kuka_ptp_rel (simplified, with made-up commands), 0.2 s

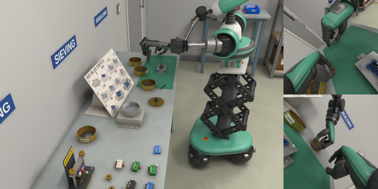R joints 108 25 -126 108 -1 -62 100, 589 1 69, 66 -3 -75, 68 46 58, 7, tips 15 32 124, 16 63 125, 6 44 74, -10 40 66, -21 39 59. L joints 99 29 -106 59 132 -54 -63, 628 100 43, 3 -1 -100, -22 98 -2, 0, tips 15 -36 125, 16 -58 126, 7 -44 65, -10 -42 58, -22 -41 52. Torso joints 237. Base. Camera -149 1889 953, 36 -76 -54, -91 -41 -2

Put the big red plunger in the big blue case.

R: GRIP(7.0)
L: PTP_REL {A1 0.04, A2 -0.11, A3 0.10, A4 -0.22, A5 -0.02, A6 -0.19, A7 0.01}
